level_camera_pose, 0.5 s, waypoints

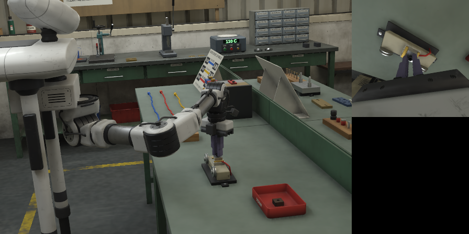R 118 589 1627, -1 100 -1, 75 0 -66, 12. Base. Camera 675, -1 27 96, 100 5 0
R530647657499600499575500434012 B500500500

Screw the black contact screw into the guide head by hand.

R530647657500600500476500403007
